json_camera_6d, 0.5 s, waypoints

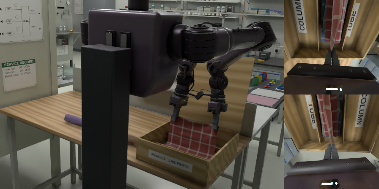R 338 150 1400, -4 99 11, 54 -7 84, 2. L 161 121 1512, -22 95 22, -54 7 -84, 2. Base. Camera 1544, 4 -96 -28
{"right": {"position": [0.338, 0.150, 1.400], "rotation": [-0.840, -0.099, 0.533, 0.540, -0.072, 0.838], "gripper": 0.002}, "left": {"position": [0.161, 0.121, 1.512], "rotation": [0.813, 0.307, -0.494, -0.538, 0.072, -0.840], "gripper": 0.002}, "base": [0.000, 0.000, 0.000]}

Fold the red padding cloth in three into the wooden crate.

{"right": {"position": [0.347, 0.170, 1.425], "rotation": [-0.839, -0.097, 0.535, 0.543, -0.101, 0.833], "gripper": 0.000}, "left": {"position": [0.171, 0.142, 1.537], "rotation": [0.816, 0.302, -0.493, -0.542, 0.103, -0.834], "gripper": 0.000}, "base": [0.000, 0.000, 0.000]}
